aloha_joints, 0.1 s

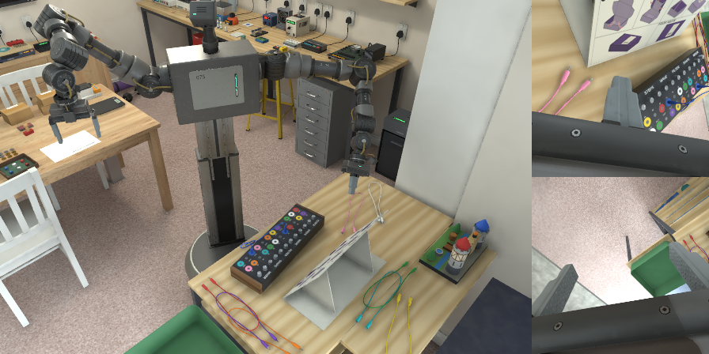R joints -4 135 8 109 -74 43 121, 372 -513 1388, 0 0 -100, 0 100 0, 110. L joints 73 77 -111 101 -11 1 -70, 512 454 1016, 57 -38 -73, -9 -91 41, 0. Torso joints 926. Base. Camera 1660 -232 2115, -76 21 -62, 28 96 -2
[1.274, 1.346, -1.944, 1.756, -0.197, 0.025, -1.224, 0.00, -0.070, 2.358, 0.145, 1.908, -1.291, 0.745, 2.107, 1.00, 0.926, 0.000, 0.000, 0.000]

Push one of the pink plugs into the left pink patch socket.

[1.261, 1.340, -1.948, 1.744, -0.183, 0.025, -1.233, 0.22, -0.069, 2.357, 0.143, 1.907, -1.292, 0.744, 2.105, 1.00, 0.926, 0.000, 0.000, 0.000]
